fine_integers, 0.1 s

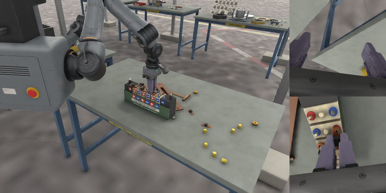R 210 -485 138, 0 0 -100, -85 53 0, 12. L 674 -11 183, 36 2 -93, -6 100 0, 94. Base. Camera -724 -546 660, 85 9 -52, 11 -99 1
21034,-48508,13785,-15143,27451,32,1187,67425,-1127,18319,-762,27765,176,9400,0,0,0

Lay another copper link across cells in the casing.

21041,-48508,13288,-15145,27457,39,0,67426,-1122,18325,-762,27765,182,9400,-13,13,1
